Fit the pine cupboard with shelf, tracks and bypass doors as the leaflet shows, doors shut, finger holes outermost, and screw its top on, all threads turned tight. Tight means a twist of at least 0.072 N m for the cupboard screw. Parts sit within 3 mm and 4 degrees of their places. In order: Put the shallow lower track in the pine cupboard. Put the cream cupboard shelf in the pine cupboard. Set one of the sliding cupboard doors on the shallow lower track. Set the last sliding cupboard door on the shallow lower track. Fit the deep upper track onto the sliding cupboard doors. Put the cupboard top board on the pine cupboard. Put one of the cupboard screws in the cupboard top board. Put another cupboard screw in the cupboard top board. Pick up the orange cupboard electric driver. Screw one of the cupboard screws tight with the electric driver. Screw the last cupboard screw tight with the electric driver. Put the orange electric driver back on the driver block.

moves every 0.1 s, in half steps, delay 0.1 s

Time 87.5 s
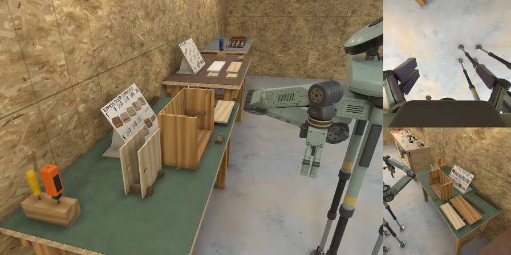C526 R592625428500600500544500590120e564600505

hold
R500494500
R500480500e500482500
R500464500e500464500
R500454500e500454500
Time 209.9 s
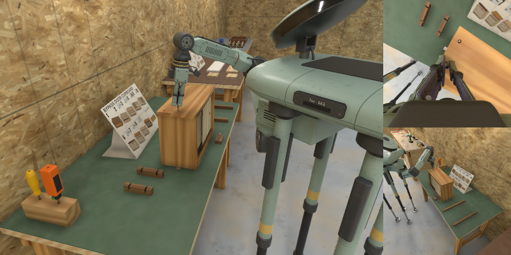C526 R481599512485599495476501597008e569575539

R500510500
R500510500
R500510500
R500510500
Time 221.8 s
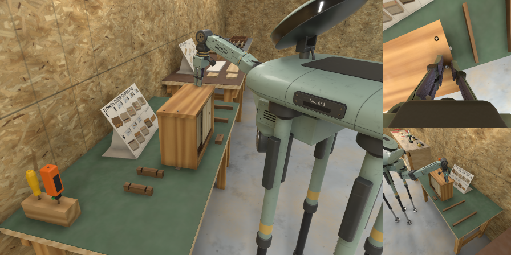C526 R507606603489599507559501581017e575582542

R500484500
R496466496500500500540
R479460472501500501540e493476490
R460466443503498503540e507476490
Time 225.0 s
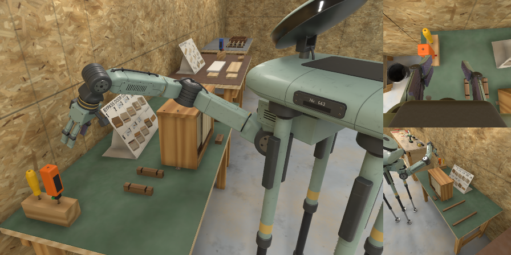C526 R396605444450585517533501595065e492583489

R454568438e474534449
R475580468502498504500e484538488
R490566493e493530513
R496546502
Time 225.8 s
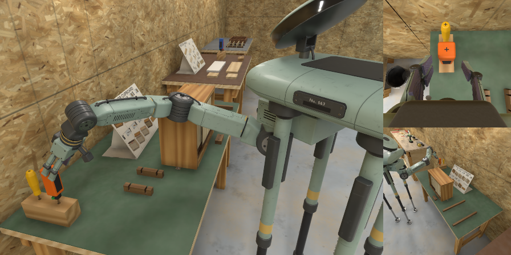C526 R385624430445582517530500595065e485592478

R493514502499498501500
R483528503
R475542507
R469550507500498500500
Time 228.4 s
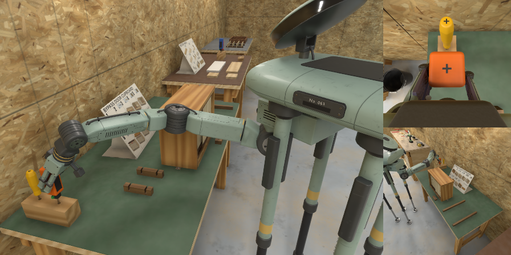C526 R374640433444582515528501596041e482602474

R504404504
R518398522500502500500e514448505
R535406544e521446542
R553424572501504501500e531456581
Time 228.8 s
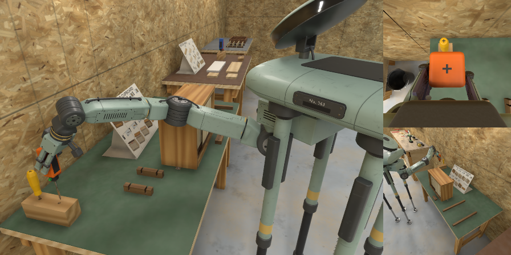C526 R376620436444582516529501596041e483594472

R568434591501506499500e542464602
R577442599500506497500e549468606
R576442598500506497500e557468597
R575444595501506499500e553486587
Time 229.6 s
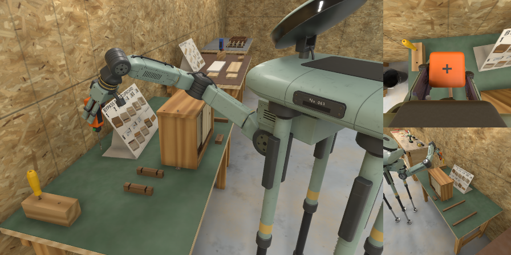C526 R407594476446582520536501593041e504582511

R574442596501508499500e570480554
R577442596500506497500e568484550
R577444596500506497500e570486546
R576444598501506499500e571484539
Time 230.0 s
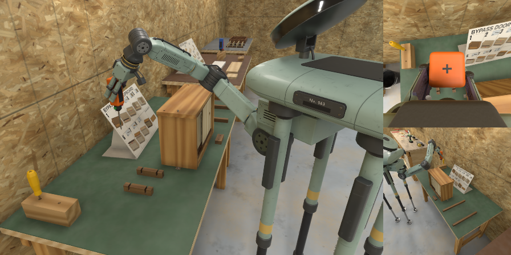C526 R424582497447582523540501592041e519579524

R576442598500506500500e569486534
R574442596500506500500e565488527
R577442599500506500500e569484523
R579444601500508500500e574480520
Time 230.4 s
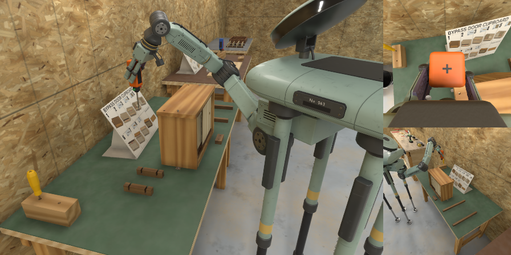C526 R440569518448582525544500590041e534576531

R577452599e570482516
R580464605501506499500e566494518
R580478605501508499500e562508519
R582488606500508500500e564514522
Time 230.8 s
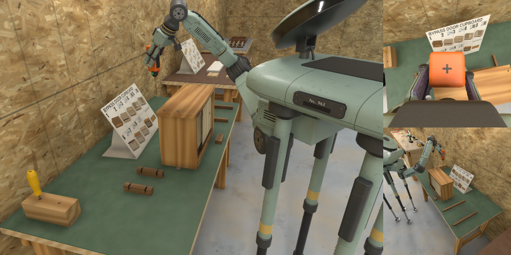C526 R457560540449582527548500588041e550573536

R584496606500508500500e566518520
R583500605500506500500e561518516
R582502606501506499500e557518512
R583502605500506500500e553514508
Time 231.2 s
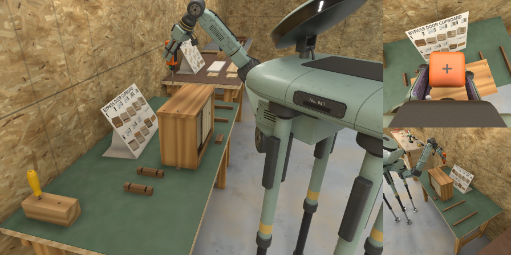C526 R475560563451582530552500585041e564577540

R581502603500506500500e548512504
R581500603501508499500e540508501
R581500603501508499500e531502499
R574502594500506500500e525500496
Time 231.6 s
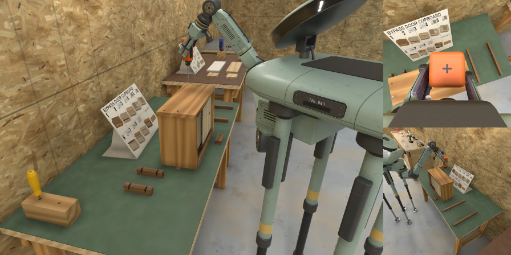C526 R494560586453582532556500583041e574580541

R564504581501506501500e518498498
R546512559e517506502
R528524534
R512530517501502499500
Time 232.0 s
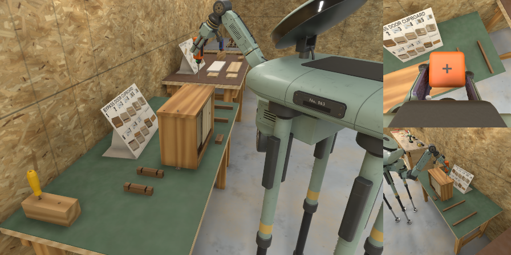C526 R506563602453582534558500581041e578580541

R503528506
R500516500
hold
R500498497
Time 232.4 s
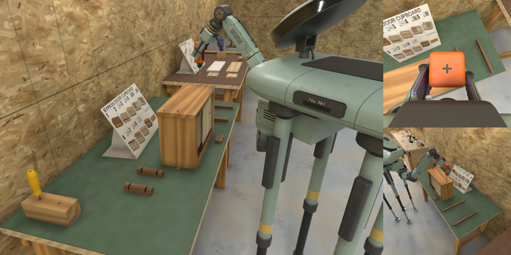C526 R507568604454582534559500581041e581585543

R500498497
hold
R501504499
R500510497499500501500
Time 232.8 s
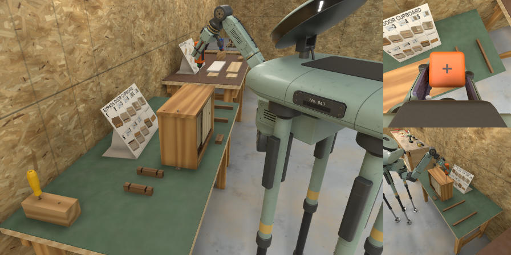C526 R507568603454582534559500581041e581585543

R499512499
R500508500
R501502499
hold
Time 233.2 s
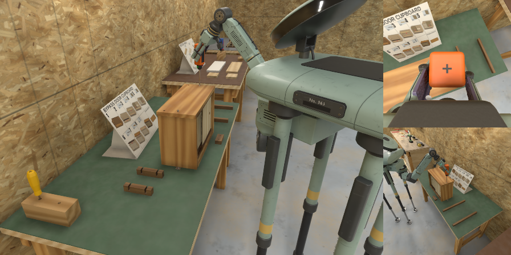C526 R507570603453582534559500581041e582587544

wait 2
R500502500
R500506500
R500510500
R500510500
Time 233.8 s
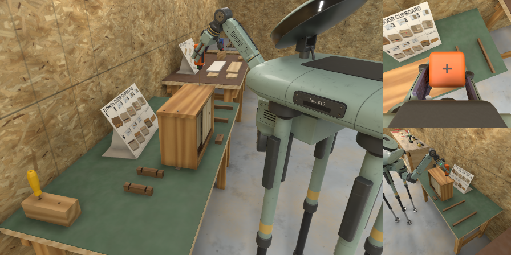C526 R507571603453582534559500581041e583588544

hold
R499512501
hold
hold
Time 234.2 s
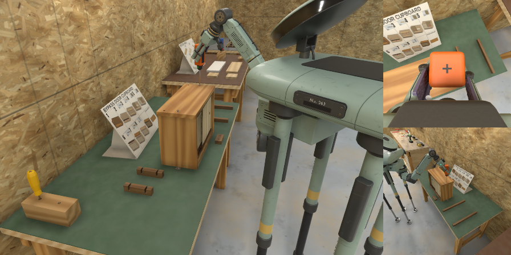C526 R507571603453581535559499581041e583588544

hold
R499512501
hold
hold
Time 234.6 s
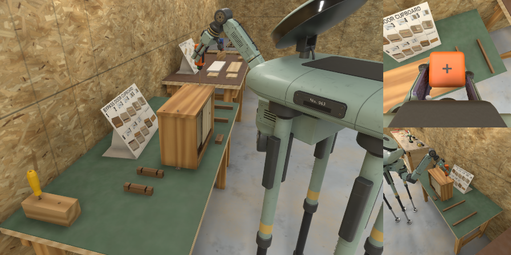C526 R507571603453581535559499581041e583588544

hold
R500512503
hold
R499512501
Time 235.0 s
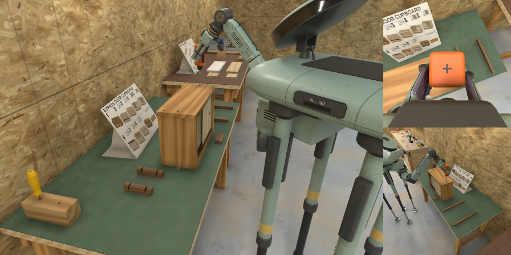C526 R507571603453581535559499581041e583589544

hold
hold
hold
R499512501
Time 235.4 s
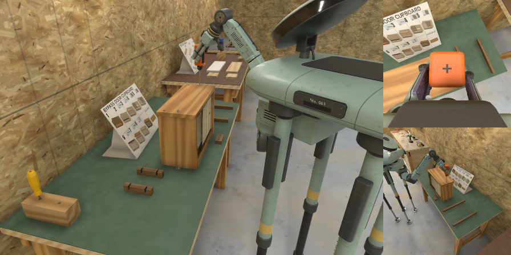C526 R507571603453581535559499581041e583589544

hold
R499512501
hold
hold
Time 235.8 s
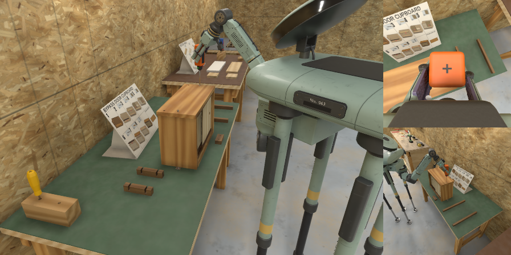C526 R507571603453581535559499581041e583589544

R499512501
hold
hold
R499512501
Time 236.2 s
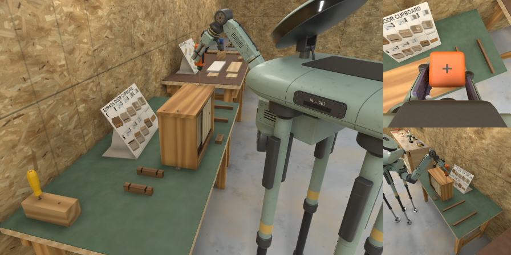C526 R507571603453581535559499581041e584589544

hold
R497512503
hold
R499512501
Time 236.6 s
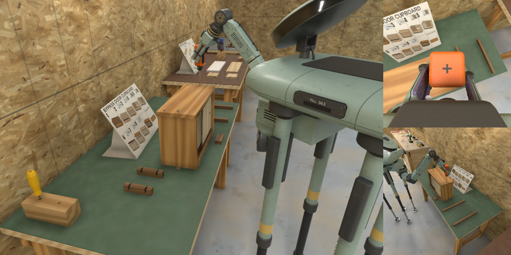C526 R507572603453581535559499581041e583589544

hold
hold
R499512501
hold
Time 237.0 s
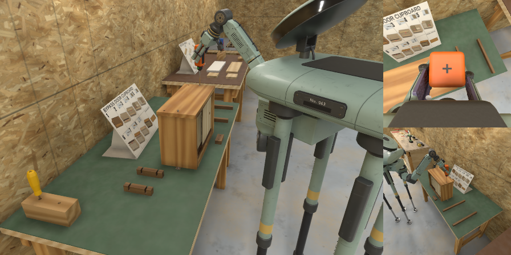C526 R507572603453581535559499581041e583589544

hold
hold
R500514503
R500512503
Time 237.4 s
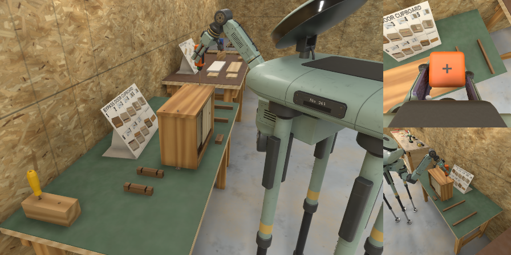C526 R507572603453581535558499582041e583589544

hold
hold
hold
hold
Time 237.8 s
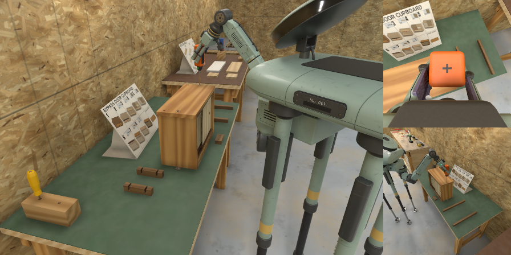C526 R507572603453581534557499582041e583589544

hold
hold
hold
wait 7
R499496504
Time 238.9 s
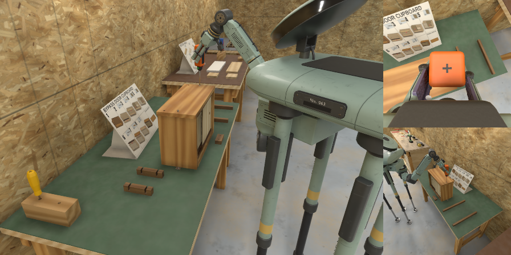C526 R507572603452581534558499582041e584589544

R497476500
R492454476497500500500
R487434444501492501500
R474432399504482504500e505470488
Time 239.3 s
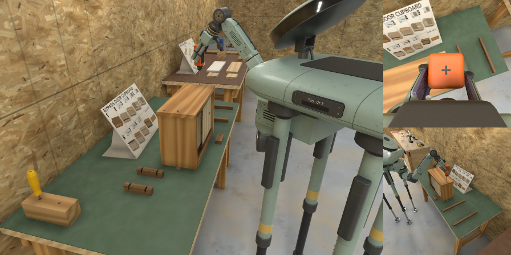C526 R506568601453582532557501582041e581587544

R468480385500476500500e528492491
R463504384497474500500e527498495
R465502377497472500500e522494494
R466498370500470500500e510494495
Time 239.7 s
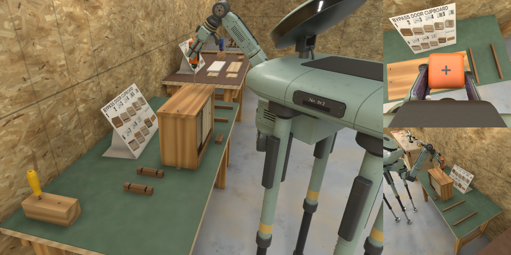C526 R499563576448582524542500591041e584583542

R464498371499470499500e494500500
R463500373497470500500e480500504
R462498371497470500500e475498504
R463498370500470500500
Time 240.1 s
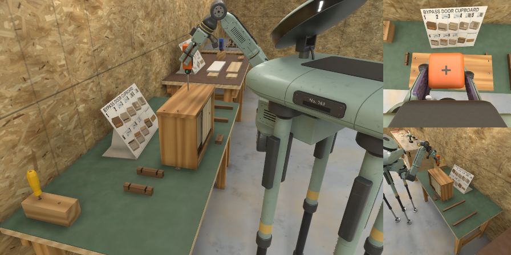C526 R492563552444582514525500597041e584582541

R464498371500472500500
R468500382499474499500
R469500395499476499500e462490497
R476508420499480501500e474496498
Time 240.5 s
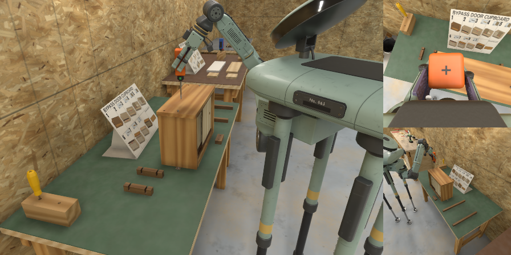C526 R483563522443582502503500600041e576580542

R485516445499486501500
R492524471
R497526489
R500516497500498500500
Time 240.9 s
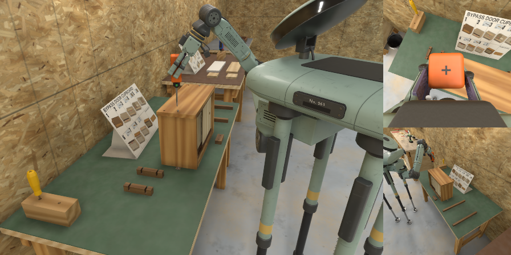C526 R480567512443582497495500600041e572581542

R501504499
hold
hold
R503502500499500499500
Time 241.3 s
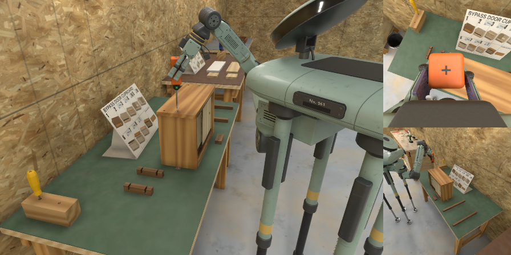C526 R480569512443582496494500600041e572583543

R503506500497500494500
R500508500
R500506500
hold
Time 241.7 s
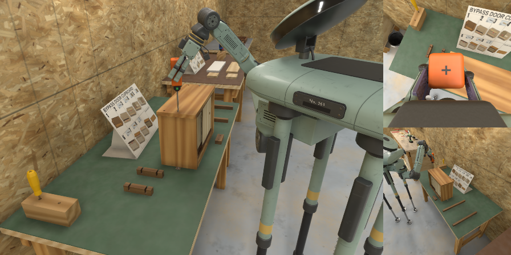C526 R480570512445583495494502600041e572583543

hold
hold
R500502500
R500506500
R501510499
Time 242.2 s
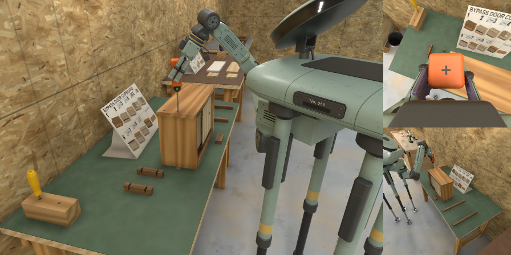C526 R480571512444583495494502600041e572583543

R500512500
hold
R499510501
hold
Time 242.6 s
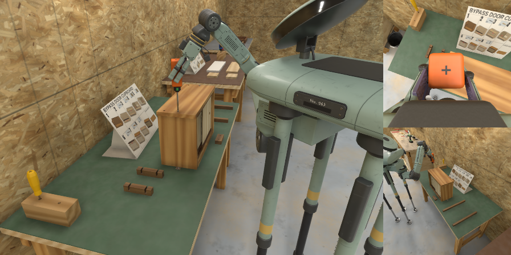C526 R481571512444583496494501600041e572584543

hold
hold
hold
hold
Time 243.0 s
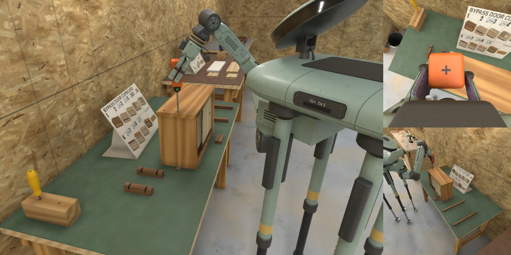C526 R481571512444583495494501600041e572584543

hold
hold
R500510500
hold
